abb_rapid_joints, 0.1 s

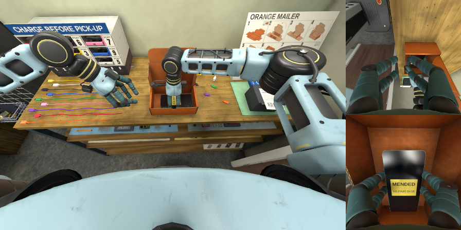R joints 90 17 -100 89 90 -80 71, 460 -11 878, 0 0 -100, 100 3 0, 69, tips 19 -41 131, 19 44 131, -19 43 131, -19 -42 131. L joints 83 72 -76 127 110 -73 -126, 384 150 1002, 1 -50 -86, 100 2 0, 22, tips 19 19 131, 19 -19 131, -19 -19 131, -19 19 131. Torso joints 670. Base. Camera 119 0 1351, 48 -1 -88, -2 -100 0
T_ROB_R: MoveAbsJ [89.6,16.7,-99.6,89.1,89.8,-80.4,70.5], vmax, fine, tool0;
T_ROB_R: g_MoveTo 68.6;
T_ROB_R: Set_thumb [19.0,-41.1,130.5];
T_ROB_R: Set_index [18.6,43.7,131.4];
T_ROB_R: Set_middle [-18.6,43.4,131.1];
T_ROB_R: Set_ring [-18.6,-41.6,131.2];
T_ROB_L: MoveAbsJ [83.2,72.1,-75.7,126.7,110.1,-72.5,-126.1], vmax, fine, tool0;
T_ROB_L: g_MoveTo 21.5;
T_ROB_L: Set_thumb [19.0,19.1,131.2];
T_ROB_L: Set_index [18.6,-18.6,130.8];
T_ROB_L: Set_middle [-18.6,-19.2,131.3];
T_ROB_L: Set_ring [-18.6,18.8,131.1];
Set_torso [669.9];
Set_base [0.0,0.0,0.0];

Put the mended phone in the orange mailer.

T_ROB_R: MoveAbsJ [88.5,16.5,-100.3,88.9,88.7,-79.3,70.7], vmax, fine, tool0;
T_ROB_R: g_MoveTo 53.7;
T_ROB_R: Set_thumb [19.0,-30.6,130.1];
T_ROB_R: Set_index [18.6,27.2,129.9];
T_ROB_R: Set_middle [-18.6,26.4,129.6];
T_ROB_R: Set_ring [-18.6,-26.1,129.7];
T_ROB_L: g_MoveTo 21.8;
T_ROB_L: Set_thumb [19.1,19.2,131.2];
T_ROB_L: Set_index [18.6,-19.0,130.9];
T_ROB_L: Set_middle [-18.6,-18.9,131.1];
T_ROB_L: Set_ring [-18.6,18.9,131.1];
